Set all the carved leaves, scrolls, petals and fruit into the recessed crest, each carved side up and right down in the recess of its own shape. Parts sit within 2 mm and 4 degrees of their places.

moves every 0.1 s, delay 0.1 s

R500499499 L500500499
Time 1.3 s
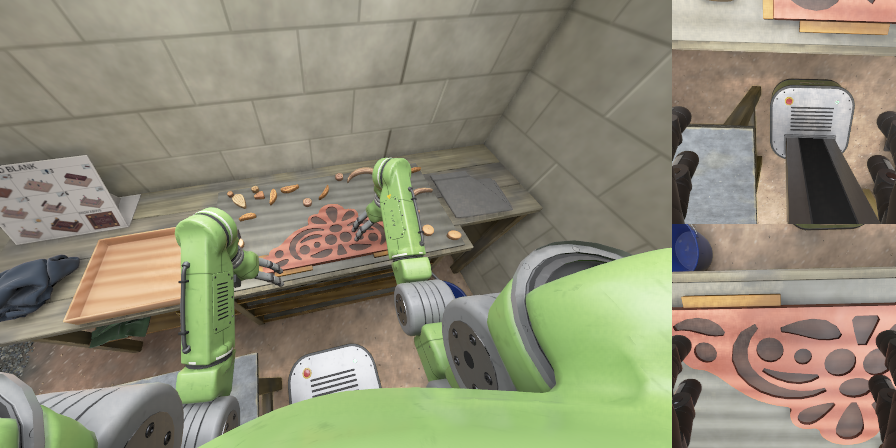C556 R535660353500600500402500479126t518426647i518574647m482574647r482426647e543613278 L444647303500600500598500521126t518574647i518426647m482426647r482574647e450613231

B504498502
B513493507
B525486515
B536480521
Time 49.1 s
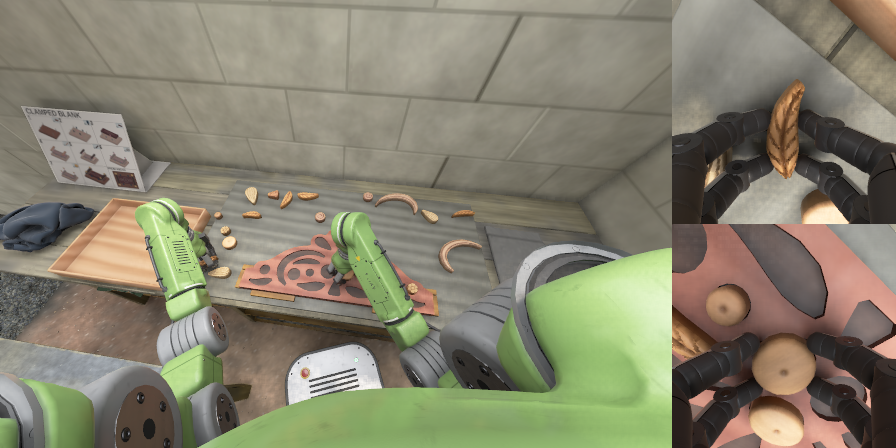C556 R509669318500600500416500446034t519475646i518525646m482525646r482475646e547626254 L393674331500600500454500589015t518515645i518484645m482486645r482515645e431623265

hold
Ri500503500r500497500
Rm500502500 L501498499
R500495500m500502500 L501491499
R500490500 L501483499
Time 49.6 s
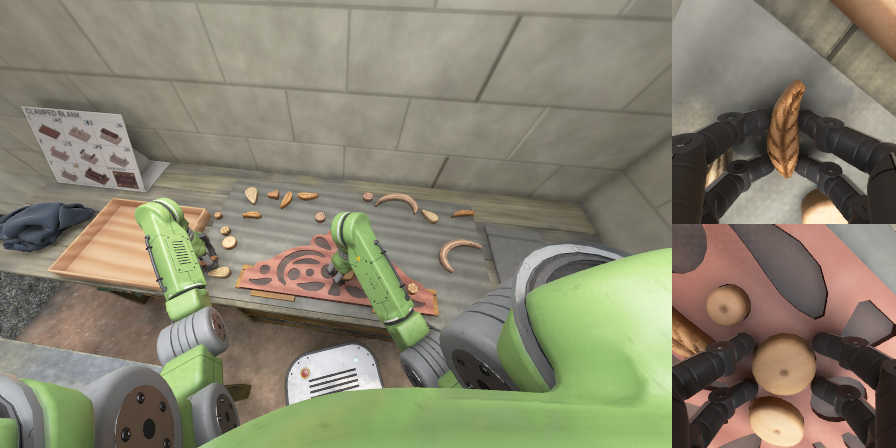C556 R509669318500600500416500446041t519472646i518528646m482529646r482471646e547625254 L393672331500600500454500589015t518515645i518484645m482486645r482515645e432623265

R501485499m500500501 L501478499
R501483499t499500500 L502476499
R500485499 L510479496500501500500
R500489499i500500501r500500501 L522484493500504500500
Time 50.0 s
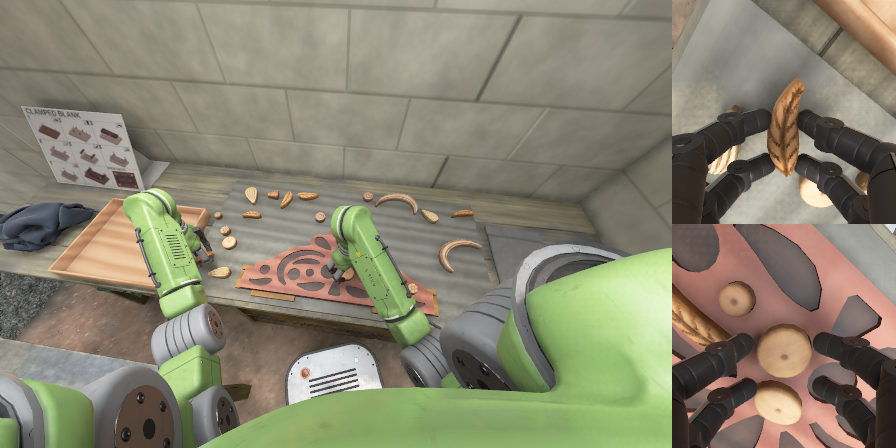C556 R509662318500600500416500446041t519472646i518528646m482529647r482471646e546622255 L395663330500600500454500589009t518513645i518488644m482489644r482512644e432619265

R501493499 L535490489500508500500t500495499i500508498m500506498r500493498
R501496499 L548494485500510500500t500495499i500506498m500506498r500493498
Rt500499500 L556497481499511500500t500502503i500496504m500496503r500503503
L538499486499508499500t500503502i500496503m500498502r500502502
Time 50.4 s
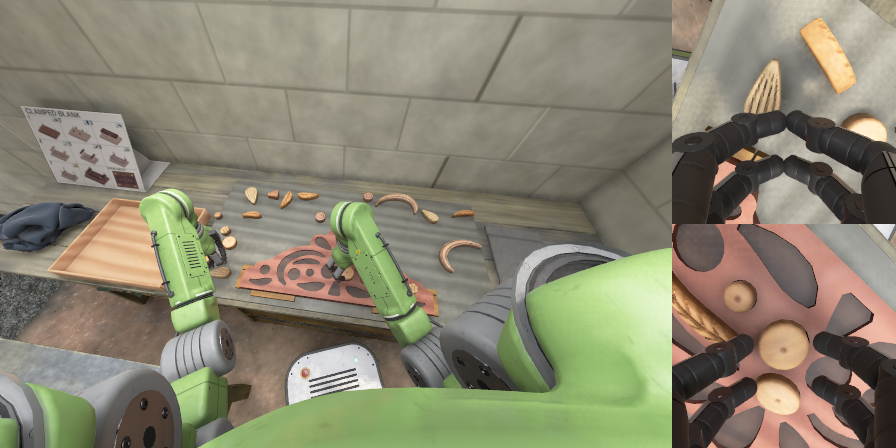C556 R509660318500600500416500446041t518472646i518529647m482529647r482471647e546620255 L414660324499600501467499594000t518508644i518493643m482493644r482507644e441619255

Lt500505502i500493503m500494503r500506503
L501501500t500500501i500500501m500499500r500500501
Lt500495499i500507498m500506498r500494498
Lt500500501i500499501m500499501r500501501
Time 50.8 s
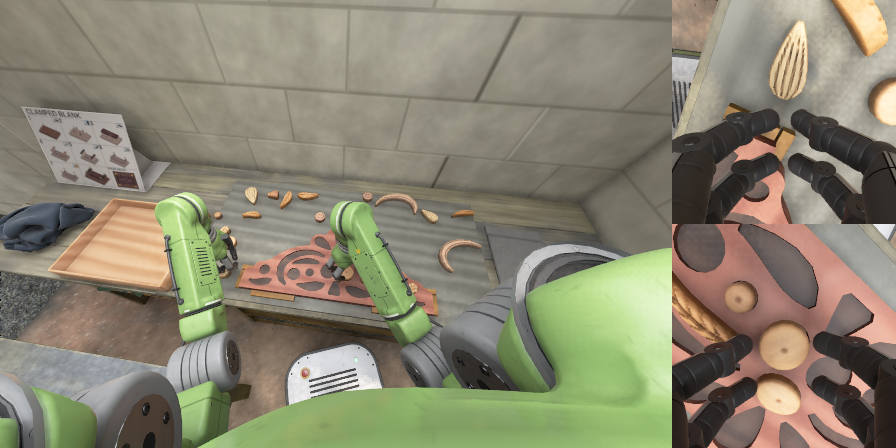C556 R509660319500600500416500446042t518471646i518529647m482529647r482471647e546621255 L417660323500600500470500595003t518510646i518491646m482491645r482509646e442619253

Lt500501501i500498501m500498502r500502501
Lt500503501i500495502m500496502r500504502
L496499500t500507500i500492501m500492501r500508501
L488499502t500508500i500492500m500492500r500508500
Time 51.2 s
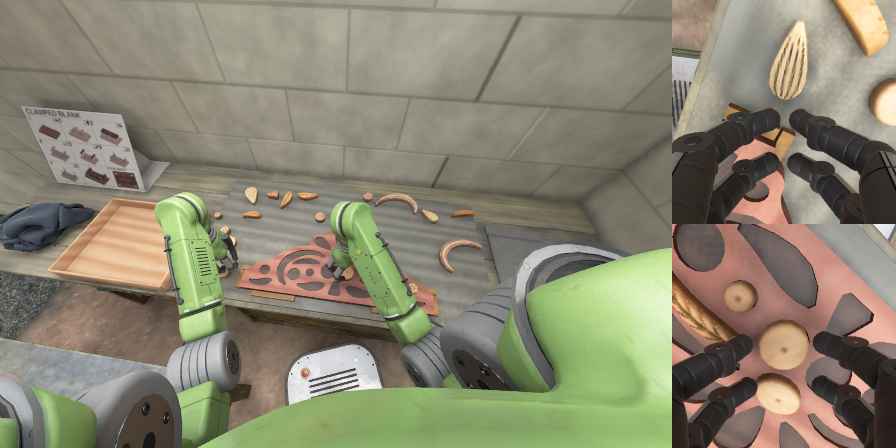C555 R509660319500600500416500446042t518471646i518529647m482529647r482471647e546621255 L416660323500600500470500595009t518513647i518488647m482488647r482512647e442619254

L478500504500499500500
L470500506500498500500
L466499507500498500500
L465498507501498501500
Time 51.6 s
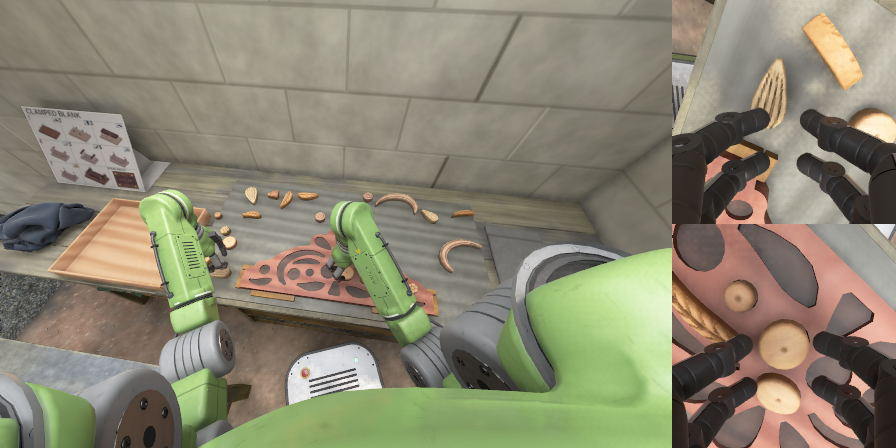C556 R509660319500600500416500446042t518471646i518529647m482529647r482471647e546621255 L404660326501600500468501595021t518519647i518481647m482482647r482518647e437618259

L470499505
L477499504500499501500
L485499502
L491499501
